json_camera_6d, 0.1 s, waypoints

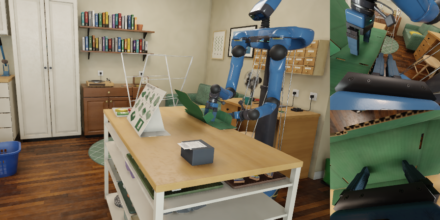R 334 61 1884, -19 97 16, 36 22 -91, 94. L 478 37 1828, -46 4 89, 88 -6 46, 12. Base. Camera 1309, 5 -97 -22
{"right": {"position": [0.334, 0.061, 1.884], "rotation": [0.913, 0.114, 0.392, 0.361, 0.221, -0.906], "gripper": 0.094}, "left": {"position": [0.478, 0.037, 1.828], "rotation": [-0.074, -0.997, 0.002, 0.884, -0.064, 0.462], "gripper": 0.012}, "base": [0.000, 0.000, 0.000]}

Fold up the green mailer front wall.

{"right": {"position": [0.333, 0.069, 1.888], "rotation": [0.907, 0.115, 0.405, 0.374, 0.220, -0.901], "gripper": 0.094}, "left": {"position": [0.452, 0.031, 1.816], "rotation": [-0.067, -0.998, -0.003, 0.874, -0.060, 0.481], "gripper": 0.012}, "base": [0.000, 0.000, 0.000]}
